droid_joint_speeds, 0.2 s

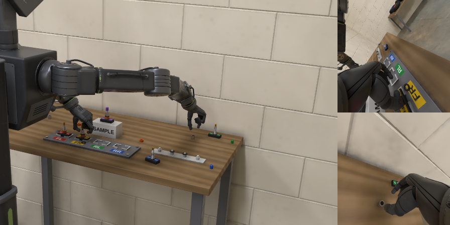R joints 85 48 -109 55 68 -44 57, 664 -459 919, 0 0 -100, 85 -53 0, 17, tips 13 18 105, 13 60 105, 5 37 62, -8 33 56, -18 33 50. L joints 90 19 -115 117 52 -35 23, 375 -79 914, 19 1 -98, 0 100 1, 19, tips 13 -17 91, 14 -61 91, 5 -36 62, -8 -34 55, -18 -33 50. Torso joints 761. Base. Camera -1048 -973 1567, 89 33 -31, 37 -93 5

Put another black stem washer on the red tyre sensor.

[0.00, 0.00, 0.00, 0.00, 0.00, 0.00, 0.00, 0.78, 0.000, 0.000, 0.000, 0.000, 0.000, 0.000, 0.000, 0.000, 0.000, 0.000, 0.000, 0.000, 0.000, 0.000, 0.000, -0.20, -0.02, -0.04, -0.13, -0.20, 0.04, 0.00, 0.77, 0.000, 0.000, 0.000, 0.000, 0.000, 0.000, 0.000, 0.000, 0.000, 0.000, 0.000, 0.000, 0.000, 0.000, 0.000, 0.000, 0.000, 0.000, 0.00]
